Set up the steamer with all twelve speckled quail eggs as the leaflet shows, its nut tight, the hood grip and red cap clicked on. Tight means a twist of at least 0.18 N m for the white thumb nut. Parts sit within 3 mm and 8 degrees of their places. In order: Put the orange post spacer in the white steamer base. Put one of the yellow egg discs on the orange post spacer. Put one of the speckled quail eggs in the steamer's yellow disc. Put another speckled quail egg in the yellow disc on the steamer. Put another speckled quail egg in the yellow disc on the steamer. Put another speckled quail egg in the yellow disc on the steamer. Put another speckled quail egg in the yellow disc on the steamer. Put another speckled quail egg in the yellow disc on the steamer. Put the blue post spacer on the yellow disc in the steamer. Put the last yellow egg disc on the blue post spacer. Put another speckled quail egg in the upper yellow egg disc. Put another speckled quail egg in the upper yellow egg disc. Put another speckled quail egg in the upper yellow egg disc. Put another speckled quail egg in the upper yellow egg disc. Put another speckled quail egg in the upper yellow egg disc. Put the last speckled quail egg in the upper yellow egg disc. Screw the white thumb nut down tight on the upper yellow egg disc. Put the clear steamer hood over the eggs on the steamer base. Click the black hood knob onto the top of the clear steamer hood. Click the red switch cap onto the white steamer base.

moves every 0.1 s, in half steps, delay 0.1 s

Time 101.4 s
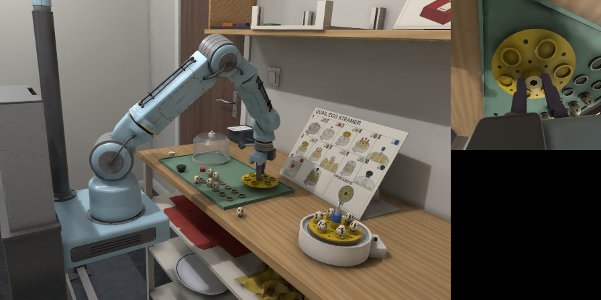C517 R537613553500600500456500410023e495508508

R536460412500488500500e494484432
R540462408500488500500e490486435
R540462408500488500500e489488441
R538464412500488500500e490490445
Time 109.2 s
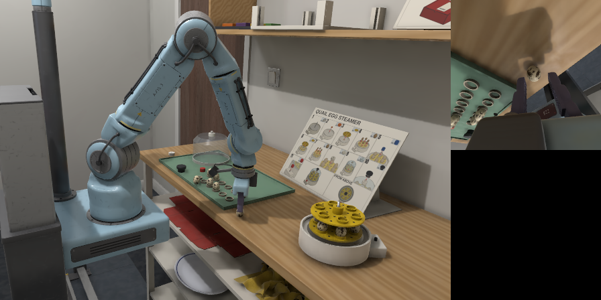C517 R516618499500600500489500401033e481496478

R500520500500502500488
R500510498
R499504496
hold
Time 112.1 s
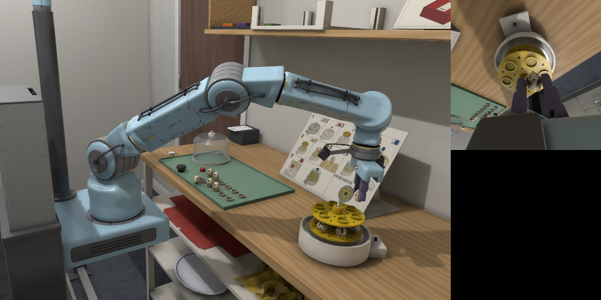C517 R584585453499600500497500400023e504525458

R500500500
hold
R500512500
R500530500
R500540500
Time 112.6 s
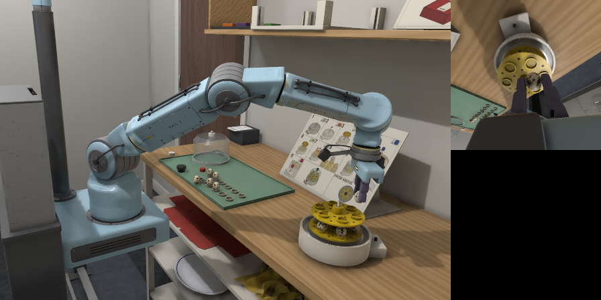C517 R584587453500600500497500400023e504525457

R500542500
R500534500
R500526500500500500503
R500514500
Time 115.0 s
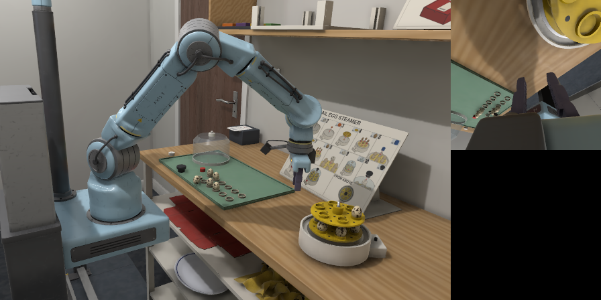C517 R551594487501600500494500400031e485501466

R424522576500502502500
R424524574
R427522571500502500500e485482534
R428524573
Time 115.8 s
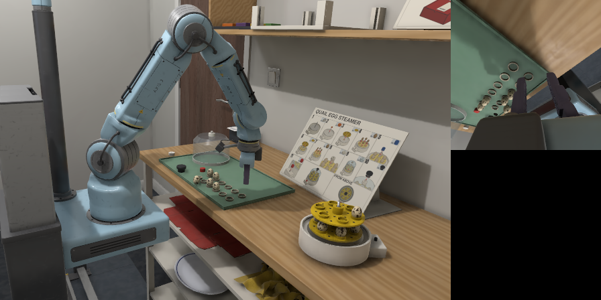C517 R518604520500600499491500400031e477492484

R424524574500502500500e495498552
R427522571
R434520563502502500500
R449516550
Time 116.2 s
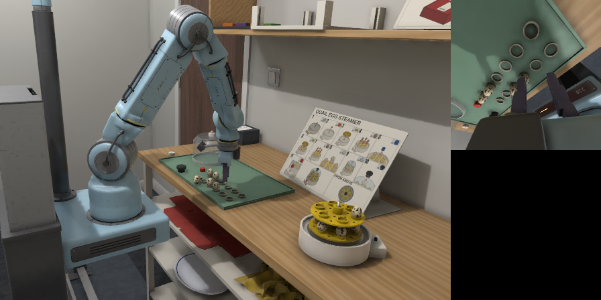C517 R502609536500600500489500401031e476491496

R468510531
R485506516
hold
hold
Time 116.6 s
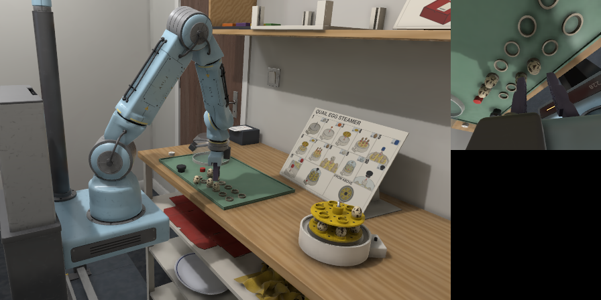C517 R496611542501600500489500401031e475491503

hold
R500510500
R500522498
R500530498
R500534498
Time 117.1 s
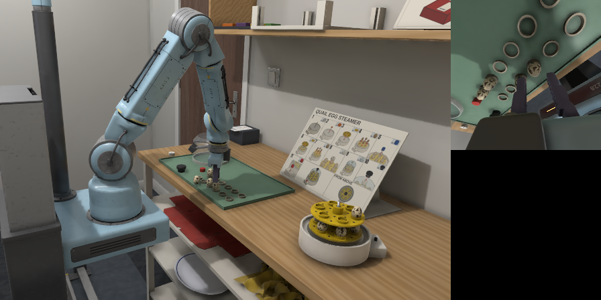C517 R496614542500600500489500401031e477493505

R500528500
R500520500498500500490
R499510496
R499502496500502500500
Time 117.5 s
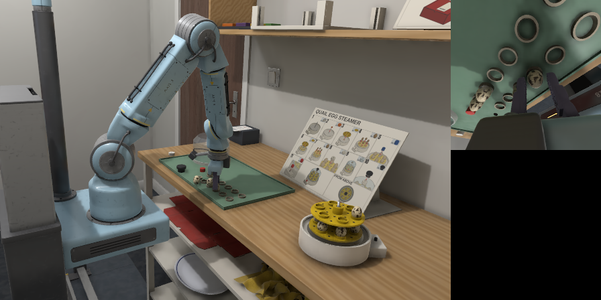C517 R496620541500600500489500401031e480496509

hold
hold
hold
R500482500
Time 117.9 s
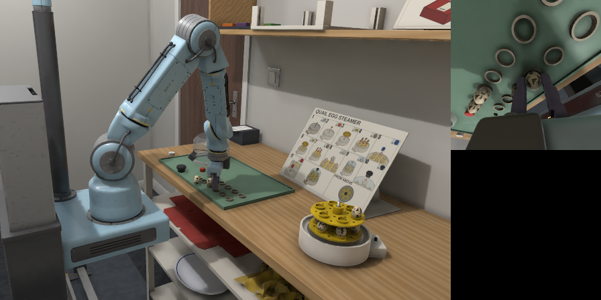C517 R496620541500600500488500401023e480496509

R503466495
R521458475500498500500
R541458454
R556466435e497492427
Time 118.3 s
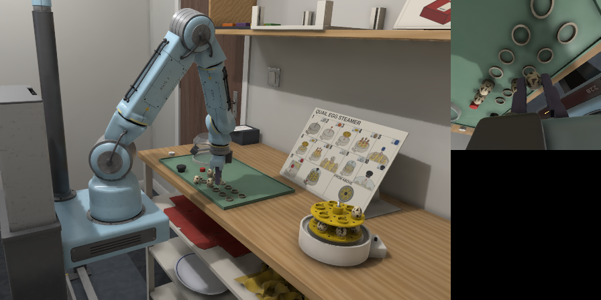C517 R499613537500600500489500401023e477493503

R562474427500498500500
R567478422
R565478423500498500500
R565478423500498500500
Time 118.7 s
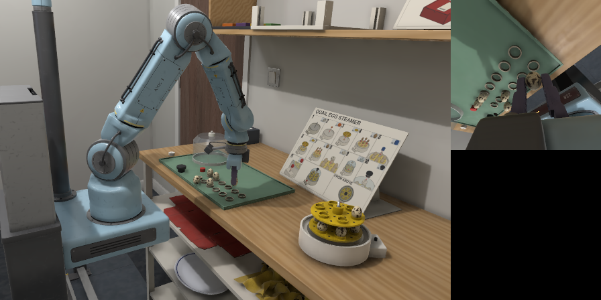C517 R513607521500600500490500400023e476491489

R567478422500498500500
R566480425500498500500e507510447
R567478422e509512447
R565478423500498500500e508514453
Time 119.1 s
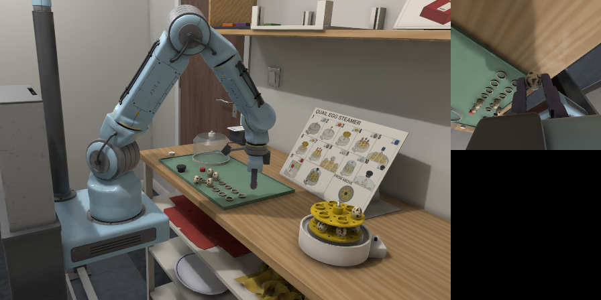C517 R527602504500600500492500400023e477493477

R567478422e509516457
R567480422500498498500e512520461
R566478425500498498500e514520462
R566478425500498500500
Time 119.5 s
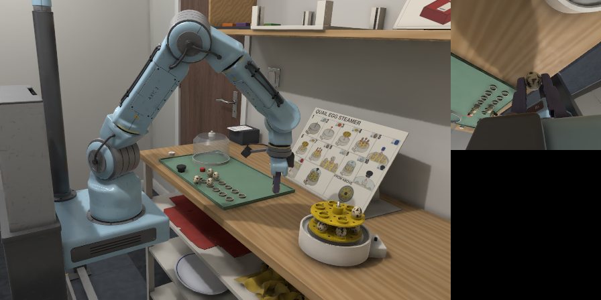C517 R541597487500600500494500400023e479496467

R565478423500498500500
R565480423
R565478423
R567478422500498500500
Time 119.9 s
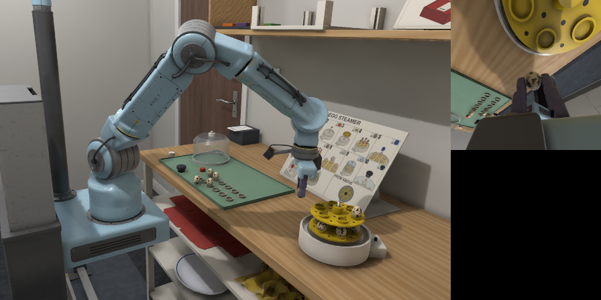C517 R555592470500600500495500400023e484502460

R565478423e530542469
R562480427500498498500
R558482434500498498500
R543486452
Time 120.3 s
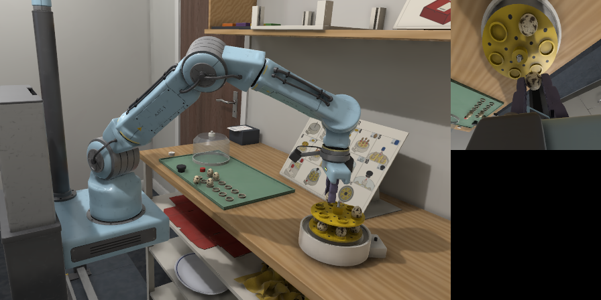C517 R570587452500600500497500400023e492513453

R527492465
R513496483
R505498495
hold
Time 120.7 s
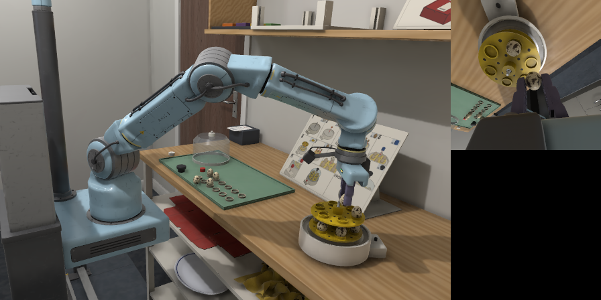C517 R574586448500600500497500400023e495516452

hold
R500516500
R500532502
R500542500
R500542500
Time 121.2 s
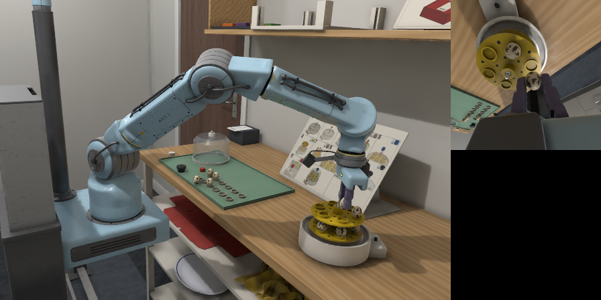C517 R574589448500600500497500400023e495517452

R500532500
R500522500500500500503
R500510500
hold
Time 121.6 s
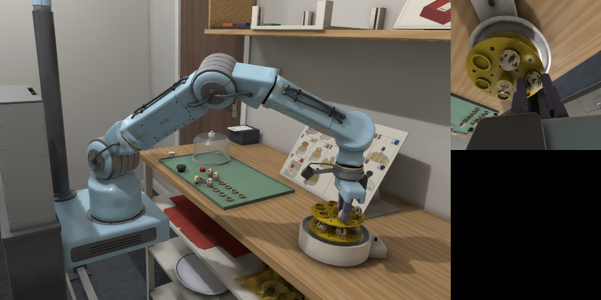C517 R574596448500600500497500400025e497520451

hold
R500500502500500500505
R501500504
hold
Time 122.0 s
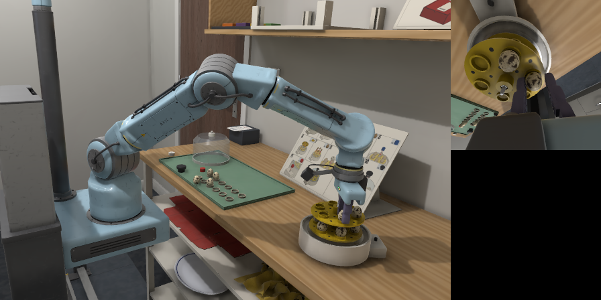C517 R574597448500600500497500400031e497520451

hold
hold
R500482500
R497462503e490488502
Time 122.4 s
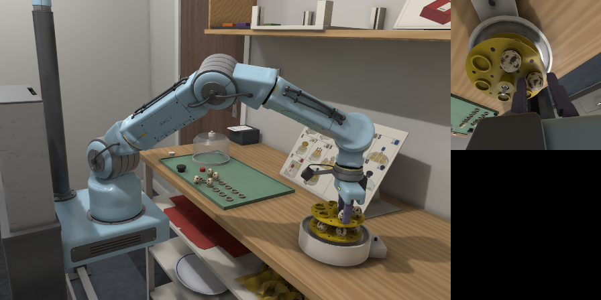C517 R574596448500600500497500400031e497520451

R485446517e479470509
R473444535e469456517
R455466557e461448521
R440500572500502500500e459450521
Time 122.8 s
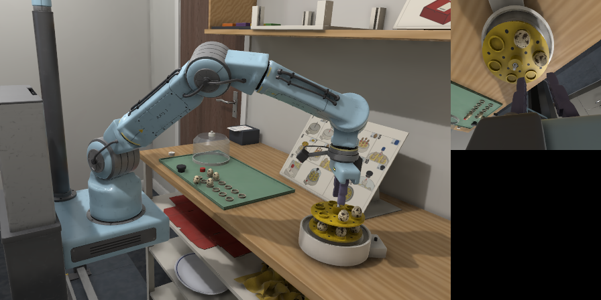C517 R570585453501600500497500400031e492513453

R433518580
R433522580500502502500
R433522580500502502500
R435522579
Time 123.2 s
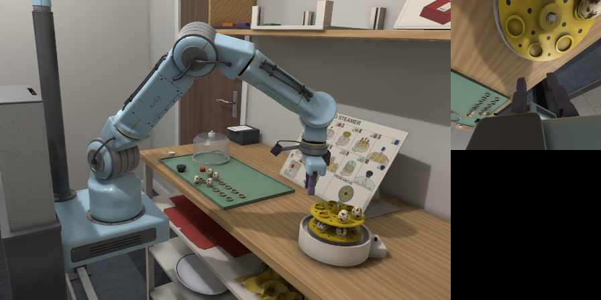C517 R556589471500600500495500400031e484503459

R435520579500502500500e478472529
R435522579
R435522577500502500500
R433522580
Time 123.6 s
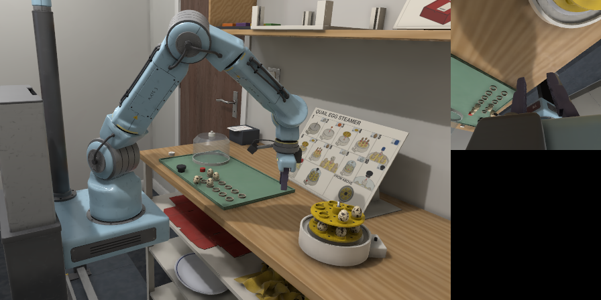C517 R542594488500600500494500400031e479497466

R433520580500502502500
R435520579
R435522577500502500500e492488539
R433522580e494490540
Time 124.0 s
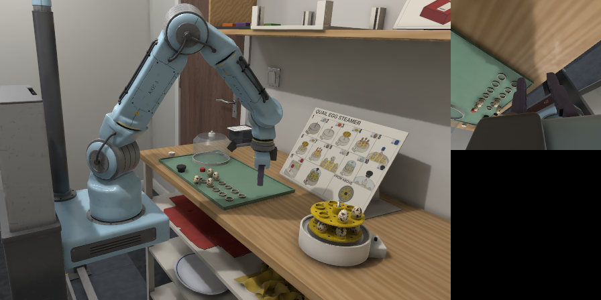C517 R528599505500600500492500400031e476492475

R435522577500502500500e495492544
R435522579e498494549
R433522578500502502500e499496551
R433522578e500498555
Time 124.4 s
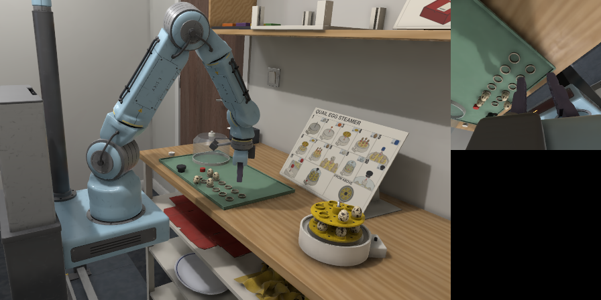C517 R513604523500600500491500400031e475491485

R435522579500502500500e500502557
R435520579
R436520575
R443520567500502500500
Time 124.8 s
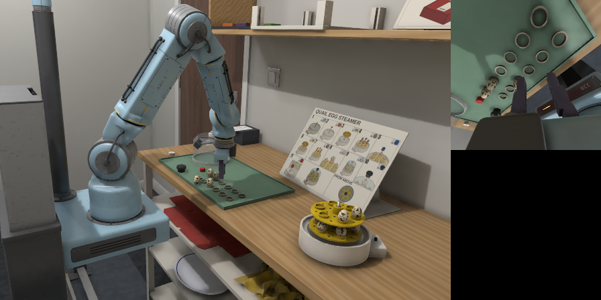C517 R499608540500600500490500401031e475491498

R456516552
R473508535
R487504515
hold
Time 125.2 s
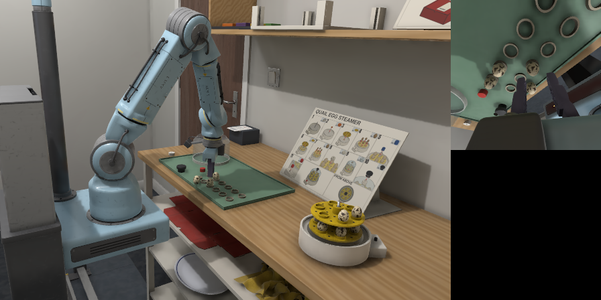C517 R491611550501600500489500401031e474492509

R500500500
hold
R500502500
R500510498
R500522498
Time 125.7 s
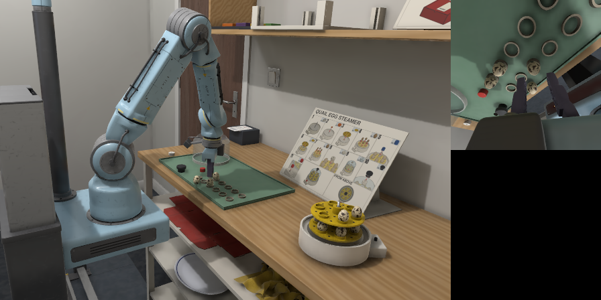C517 R491612550500600500489500401031e474492510

R500530500
R500536500
R500530500
R500520500500500500490
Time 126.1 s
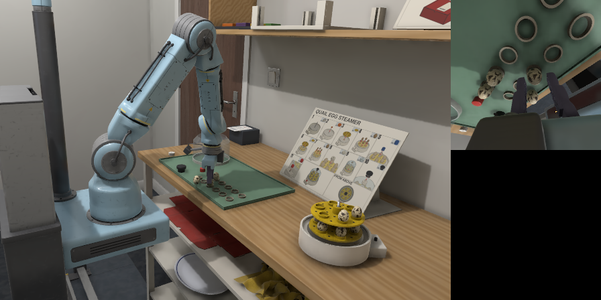C517 R491618550500600500489500401031e477495514

R500508498
R499502496
hold
hold
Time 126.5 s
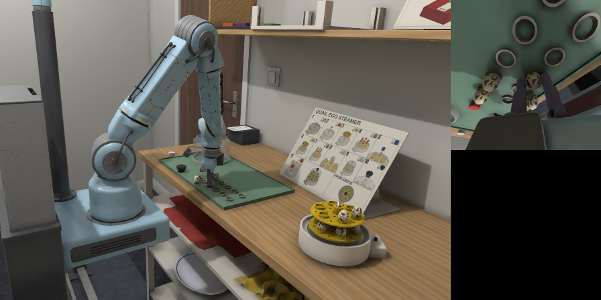C517 R491620550500600500489500401023e478496516

hold
R500482500
R505464495
R526456476e494480442
R550460457
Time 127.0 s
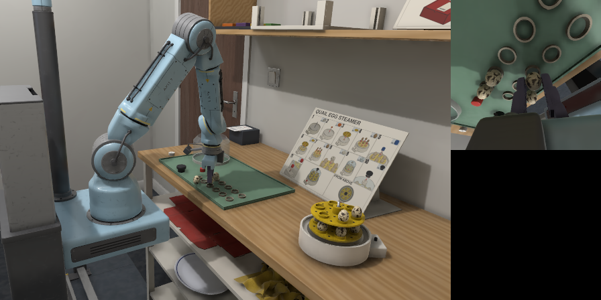C517 R492615549500600500489500401023e476493509

R569466440500498502500
R572474435
R578478432500498500500
R581478429
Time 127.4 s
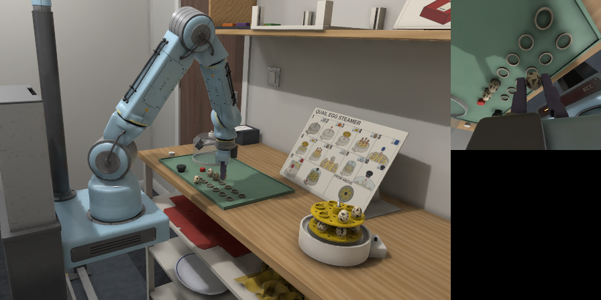C517 R504609537500600500490500401023e477492497

R581478429500498500500
R579480430500498500500e513510444
R577480430500498498500e513512446
R577478430500498498500
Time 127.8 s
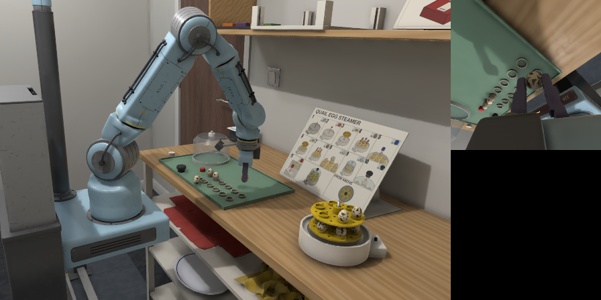C517 R521604522499600500491500400023e480494485

R579478432500498500500
R579478430500498500500
R577478430
R581478429500498498500
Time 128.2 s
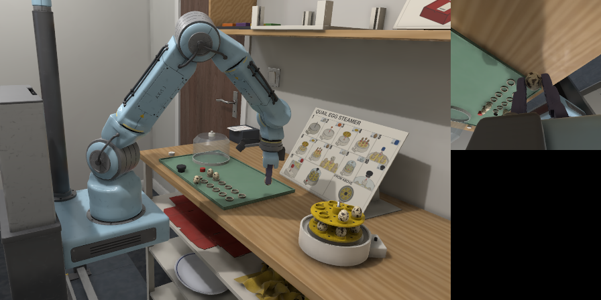C517 R538599507500600500493500400023e483497476

R581480429e527530462
R577478430500498500500
R579478430
R579480432500498500500
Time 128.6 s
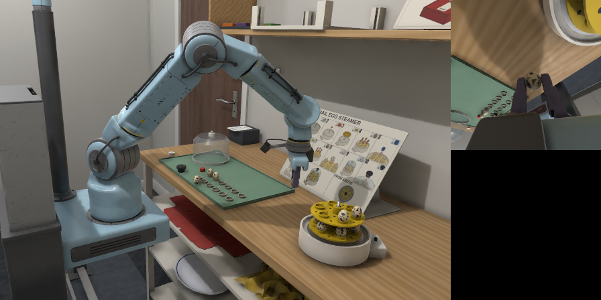C517 R555594491500600500494500400023e488503468

R578480432
R579478430500498498500
R576480433
R567482441500498500500e540554487
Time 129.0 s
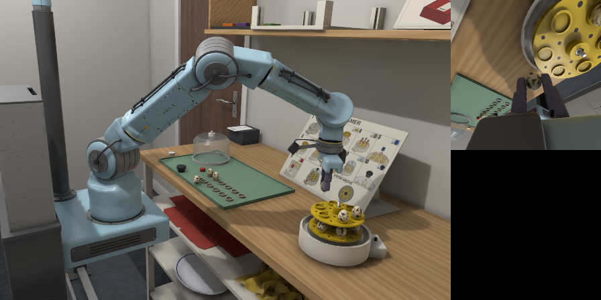C517 R572589475500600500496500400023e496512464

R553486452
R534492468
R517494486
hold
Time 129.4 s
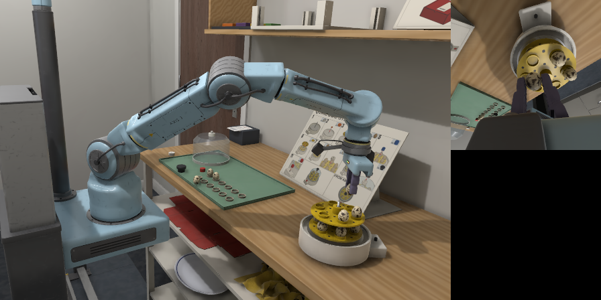C517 R584586465499600500497500400023e504522462

hold
R500500500
R500502500
R500516500
R500530502
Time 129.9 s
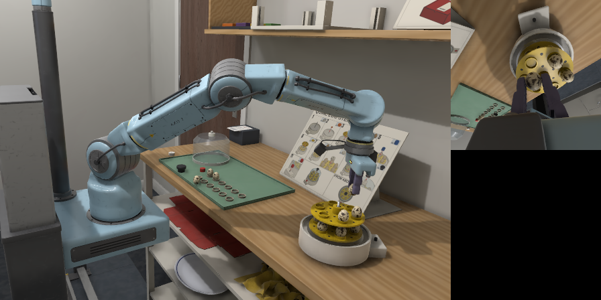C517 R584586464500600500497500400023e504523462

R500542500
R500544500
R500534500
R500520500500500500503
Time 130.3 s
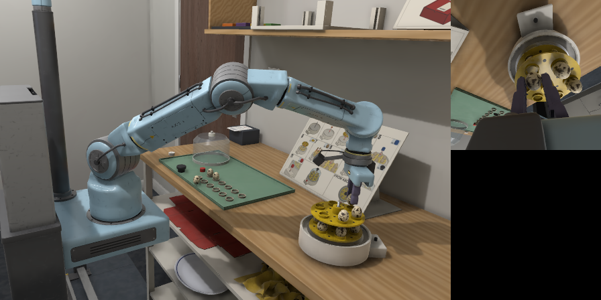C517 R584594465500600500497500400023e505525461

R500508500
hold
hold
R500500502500500500505
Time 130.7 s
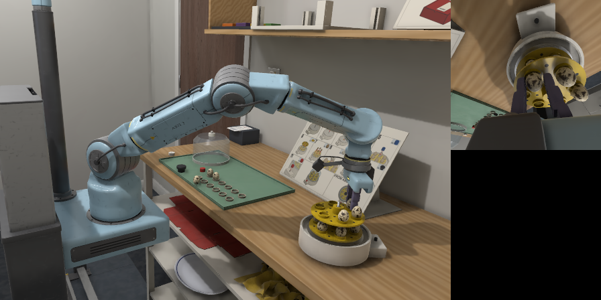C517 R584597465500600500497500400026e506526461

hold
R501500504
hold
hold
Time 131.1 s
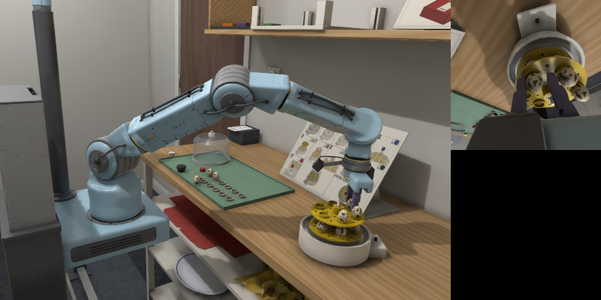C517 R585597465500600500497500400031e506526461

hold
R500482500
R497462503
R483444516
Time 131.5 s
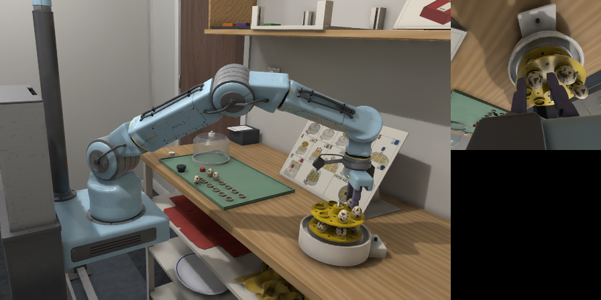C517 R585594465500600500497500400031e506526462

R469442535
R451468558e461446508
R435500571500502500500
R430518574
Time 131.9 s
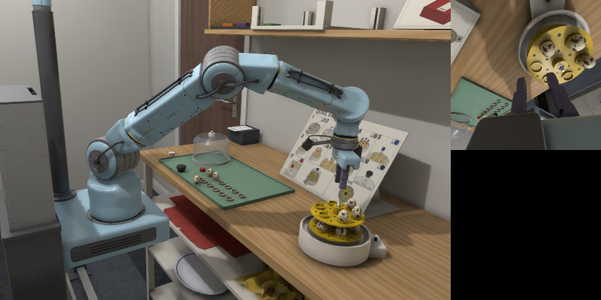C517 R576586475500600500497500400031e499516464

R431520578500502500500
R431522578
R430522576500502500500
R429522579e475472526
